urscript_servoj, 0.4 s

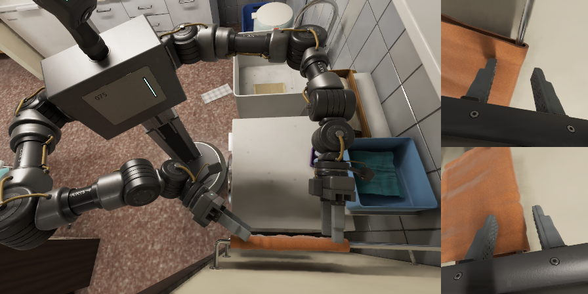R joints 106 4 -101 96 -29 -56 55, 667 125 538, 88 45 -15, 23 -13 97, 46. L joints 93 53 -83 86 -24 1 2, 761 288 538, 80 -54 -26, 22 -13 97, 46. Torso joints 923. Base. Camera 679 126 1042, -40 9 -91, 47 87 -12
servoj([1.8493, 0.0687, -1.7712, 1.6702, -0.5138, -0.9753, 0.9682]) # right
rq_move(147) # right
servoj([1.6188, 0.9194, -1.4524, 1.5011, -0.4171, 0.0209, 0.0327]) # left
rq_move(148) # left
set_torso([0.923])
set_base([0.000, 0.000, 0.0000])

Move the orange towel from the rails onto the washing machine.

servoj([1.8552, 0.0760, -1.8272, 1.6355, -0.4301, -0.9369, 0.9333]) # right
rq_move(154) # right
servoj([1.5991, 0.8839, -1.4361, 1.4553, -0.4182, 0.0246, 0.0130]) # left
set_torso([0.925])
